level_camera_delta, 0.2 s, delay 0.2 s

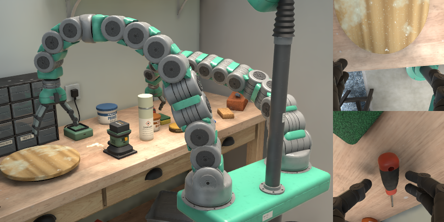R -80 639 2065, -4 92 39, -100 -5 1, 54, tips 0 -36 146, 12 35 146, -12 35 146. L -400 475 1320, 0 100 0, 81 0 58, 126, tips 0 75 145, 12 -74 147, -12 -74 147. Camera 681, 0 30 95, 100 1 0

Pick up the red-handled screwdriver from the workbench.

R498520506500499501485t500508500i500492500m500492500 L500500500
